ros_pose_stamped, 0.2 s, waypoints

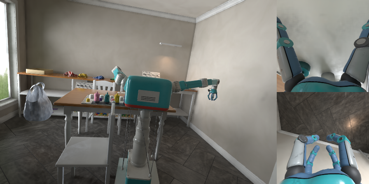R 306 -802 193, -1 1 -100, 95 -32 -1, 31, tips 0 -22 123, 22 0 123, 0 22 123, -22 0 123. L 473 158 13, 1 0 -100, -88 -48 -1, 126, tips 0 105 99, 102 0 103, 0 -104 100, -104 0 100. Base. Camera -1401 133 509, 98 -3 -19, -1 -99 12
right_pose: {position: {x: 0.3059, y: -0.8023, z: 0.1929}, orientation: {x: -0.813, y: -0.583, z: 0.002, w: 0.006}}
right_gripper: {position: 0.0311}
right_thumb: {thumb_x: 0.0000, thumb_y: -0.0223, thumb_z: 0.1229}
right_index: {index_x: 0.0218, index_y: 0.0000, index_z: 0.1229}
right_middle: {middle_x: 0.0000, middle_y: 0.0222, middle_z: 0.1232}
right_ring: {ring_x: -0.0222, ring_y: 0.0000, ring_z: 0.1229}
left_pose: {position: {x: 0.4733, y: 0.1582, z: 0.0135}, orientation: {x: -0.859, y: 0.512, z: -0.003, w: 0.003}}
left_gripper: {position: 0.1261}
left_thumb: {thumb_x: 0.0000, thumb_y: 0.1047, thumb_z: 0.0993}
left_index: {index_x: 0.1020, index_y: 0.0000, index_z: 0.1025}
left_middle: {middle_x: 0.0000, middle_y: -0.1037, middle_z: 0.1005}
left_ring: {ring_x: -0.1040, ring_y: 0.0000, ring_z: 0.1003}
base: {forward: 0.0000, left: 0.0000, turn_left: 0.000}

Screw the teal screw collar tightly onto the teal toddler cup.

right_pose: {position: {x: 0.3059, y: -0.8023, z: 0.1929}, orientation: {x: -0.813, y: -0.583, z: 0.001, w: 0.006}}
right_middle: {middle_x: 0.0000, middle_y: 0.0215, middle_z: 0.1231}
right_ring: {ring_x: -0.0215, ring_y: 0.0000, ring_z: 0.1228}
left_pose: {position: {x: 0.4589, y: 0.1555, z: 0.0131}, orientation: {x: -0.860, y: 0.511, z: -0.002, w: 0.001}}
left_thumb: {thumb_x: 0.0000, thumb_y: 0.1054, thumb_z: 0.0991}
left_index: {index_x: 0.1049, index_y: 0.0000, index_z: 0.0981}
left_middle: {middle_x: 0.0000, middle_y: -0.1067, middle_z: 0.0965}
left_ring: {ring_x: -0.1056, ring_y: 0.0000, ring_z: 0.0986}
base: {forward: 0.0001, left: 0.0000, turn_left: 0.000}
